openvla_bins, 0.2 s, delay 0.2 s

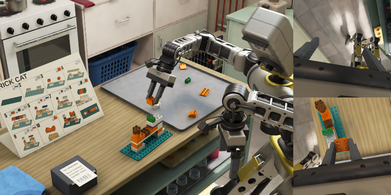R 24 7 1757, -36 92 15, -71 -37 59, 30. L 230 178 1238, 0 85 52, -9 -52 85, 110. Base. Camera 1081, 0 -85 -52

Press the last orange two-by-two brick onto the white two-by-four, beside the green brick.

131 138 125 128 124 126 0 128 128 128 128 128 128 255 128 128 128
